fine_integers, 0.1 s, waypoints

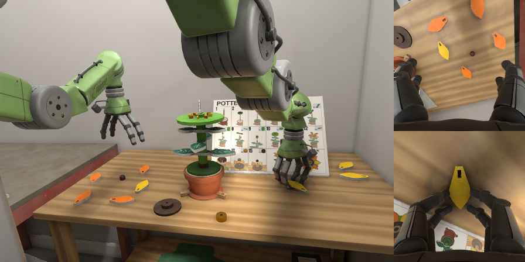R 624 -293 15, 0 0 -100, -70 72 0, 37, tips 18 -25 147, 18 28 147, -18 23 146, -18 -23 146. L 475 267 178, 0 0 -100, 22 97 0, 126, tips 19 85 140, 18 -85 140, -18 -85 140, -18 84 140. Base. Camera -149 -307 402, 88 40 -26, 39 -92 -7
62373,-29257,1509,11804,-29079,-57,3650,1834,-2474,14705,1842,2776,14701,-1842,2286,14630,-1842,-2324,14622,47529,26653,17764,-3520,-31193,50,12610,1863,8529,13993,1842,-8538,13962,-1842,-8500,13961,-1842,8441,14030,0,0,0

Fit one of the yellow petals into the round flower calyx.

62229,-27869,6911,11803,-29067,76,2013,1835,-1625,14424,1842,1428,14355,-1842,1356,14410,-1842,-1443,14432,47577,26602,17733,-3526,-31232,129,12610,1863,8524,13997,1842,-8508,13977,-1842,-8515,13997,-1842,8439,14054,-20,-33,-3
